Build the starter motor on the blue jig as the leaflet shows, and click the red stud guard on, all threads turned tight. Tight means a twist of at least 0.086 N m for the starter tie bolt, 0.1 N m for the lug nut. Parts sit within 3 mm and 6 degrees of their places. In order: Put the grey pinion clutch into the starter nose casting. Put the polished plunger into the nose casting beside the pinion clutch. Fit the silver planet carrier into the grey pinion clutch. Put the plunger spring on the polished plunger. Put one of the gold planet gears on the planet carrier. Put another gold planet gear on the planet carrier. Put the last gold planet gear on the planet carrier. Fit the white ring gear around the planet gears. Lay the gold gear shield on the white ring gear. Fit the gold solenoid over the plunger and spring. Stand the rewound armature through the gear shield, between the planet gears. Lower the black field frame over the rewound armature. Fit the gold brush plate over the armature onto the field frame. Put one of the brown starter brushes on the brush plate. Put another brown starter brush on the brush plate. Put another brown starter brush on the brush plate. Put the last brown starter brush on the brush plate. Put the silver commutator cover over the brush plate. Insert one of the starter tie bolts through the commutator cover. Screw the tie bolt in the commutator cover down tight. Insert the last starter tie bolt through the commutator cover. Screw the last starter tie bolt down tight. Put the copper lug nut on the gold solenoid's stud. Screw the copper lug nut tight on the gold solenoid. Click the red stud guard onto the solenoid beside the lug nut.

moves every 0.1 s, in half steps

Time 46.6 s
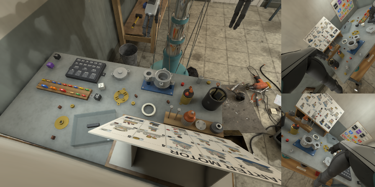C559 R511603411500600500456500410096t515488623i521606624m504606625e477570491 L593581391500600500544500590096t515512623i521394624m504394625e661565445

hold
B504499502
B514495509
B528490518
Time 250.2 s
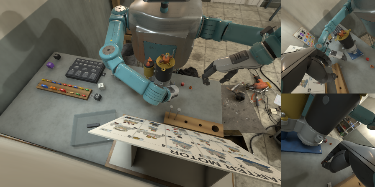C559 R531654337506600504582493556000t515537623i516555625m506544570e463611370 L563599325500600500600500498036t515479624i524428625m506428625e633589359

R498396505500504500500m500500497e494440501
R498380510500506500500e494424505
R497372517m500500497e491416513
R496372522500504500500e492422515
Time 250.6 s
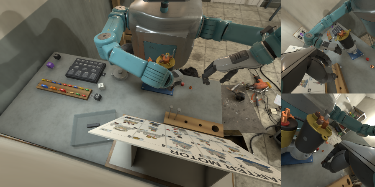C559 R531627340506600504584493553000t515537624i516555625m506544566e461596371 L563599325500600500600500498036t515479624i524428625m506428625e633589359

R494376532500506500500t502520492m500500497e488434515
R491380545
R489398557502504499500
R485424568502504499500m500501498
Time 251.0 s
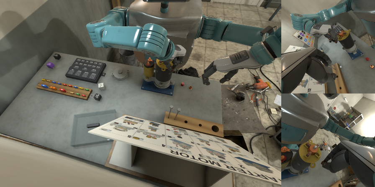C559 R529604350506600504586493550000t515537624i516555625m507544564e457584374 L563599325500600500600500498036t515479624i524428625m506428625e633589359

R486462561
R491500540500502500500
R497516520
R499514507
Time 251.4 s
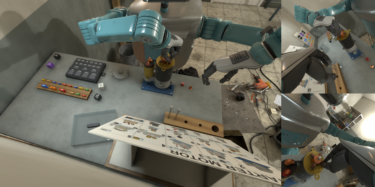C559 R527603357506600503587493549000t515537624i516555625m507545563e450582376 L563599325500600500600500498036t515479624i524428625m506428625e633589359

R501504502503500501500
hold
hold
R500500500500502500500
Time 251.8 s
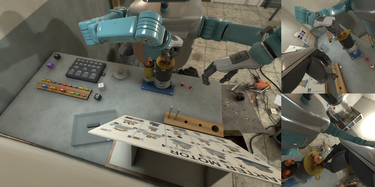C559 R527603358506600504587493549000t515537624i516555625m507545563e450583376 L563599325500600500600500498036t515479624i524428625m506428625e633589359

R500502500499508498500
R498504501501514497500
R498506501502512499500
R499506498
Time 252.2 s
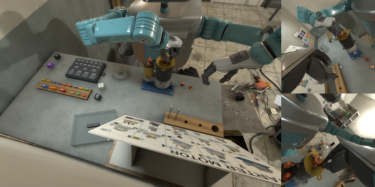C559 R527604358507600504590492542000t515537624i516555625m507545563e447583377 L563599325500600500600500498036t515479624i524428625m506428625e633589359

R502506499
R500506500
R498506501
R500506500
